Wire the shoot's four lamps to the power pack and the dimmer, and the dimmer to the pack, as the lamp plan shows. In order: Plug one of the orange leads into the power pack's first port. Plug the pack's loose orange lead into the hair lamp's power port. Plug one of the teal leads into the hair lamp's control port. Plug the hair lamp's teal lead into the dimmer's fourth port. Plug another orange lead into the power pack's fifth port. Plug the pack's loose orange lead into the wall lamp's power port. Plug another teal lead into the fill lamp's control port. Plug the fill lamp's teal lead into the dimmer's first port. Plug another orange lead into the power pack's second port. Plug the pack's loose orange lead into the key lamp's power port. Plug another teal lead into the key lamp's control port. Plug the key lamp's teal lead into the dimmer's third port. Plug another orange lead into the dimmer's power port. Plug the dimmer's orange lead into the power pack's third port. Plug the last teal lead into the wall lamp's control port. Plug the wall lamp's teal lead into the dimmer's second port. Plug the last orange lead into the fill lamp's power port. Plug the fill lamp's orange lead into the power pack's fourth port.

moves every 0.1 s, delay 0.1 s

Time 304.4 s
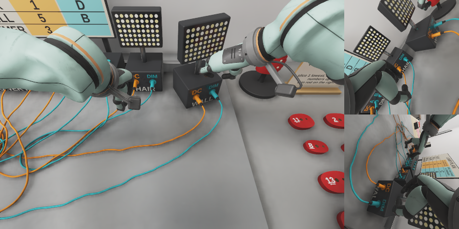C552 R528566331512586550402502519008t515524590i515554591m506536562e607554277 L470577319495600503486503401011t514477590i514444591m505463562e400515276 E500534

R496495501506505500500 L484513505497493496500
L493505501
R501498499 L499500499
L501498499500500500500
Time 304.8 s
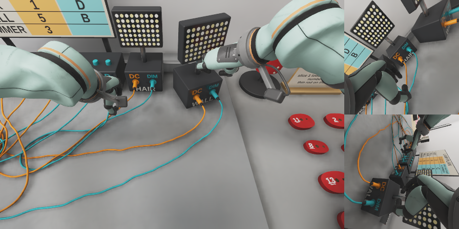C552 R526564332515582555403500526008t515524590i515554591m506536562e606553278 L464582320500600500496500400011t514477590i514444591m505463562e394519273 E500534

hold
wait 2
R500499498 L501499500
hold
L501498500
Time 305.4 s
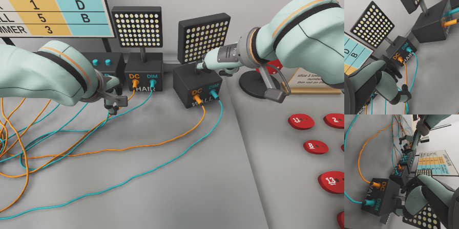C552 R526564331515582555403500526008t515524590i515554591m506536562e606553278 L465582321500600500496500400011t514477590i514444591m505463562e394519274 E500534

hold
hold
hold
B498504500
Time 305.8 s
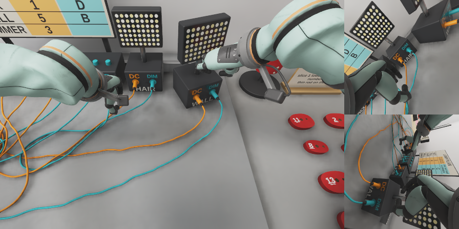C552 R526564331515582555403500526008t515524590i515554591m506536562e606554278 L465582321500600500496500400011t514477590i514444591m505463562e395519274 E500534

B494510500
B490517500
B487525500
R497497497 B483531500
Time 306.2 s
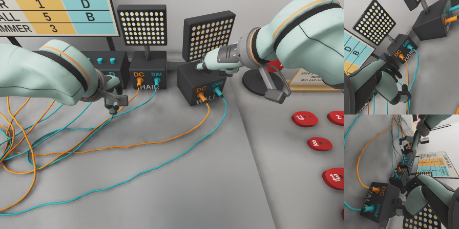C552 R526564331515582555403500525008t515524590i515554591m506536562e606553279 L465582320500600500496500400011t514477590i514444591m505463562e395519274 E500534

B479537500
B476543500
B474548500
B471552501
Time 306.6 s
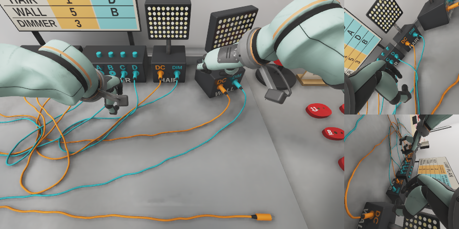C552 R526564331515582555403500525008t515524590i515554591m506536562e608553279 L465582321500600500496500400011t514477590i514444591m505463562e397519275 E500534

B469555501
L499499498 B468558500
B467560500
B466560500
